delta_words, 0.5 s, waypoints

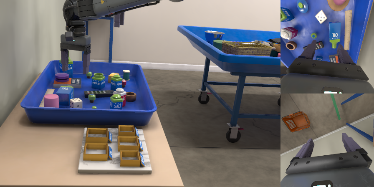R -101 231 1799, 0 100 0, -16 0 -99, 94. L -211 315 1112, 0 100 0, -97 0 24, 70. Base. Camera 441, 3 33 94, 100 -8 0

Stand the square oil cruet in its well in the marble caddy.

R right 0 tipaway 0 L right 0 tipaway 0 B567430604
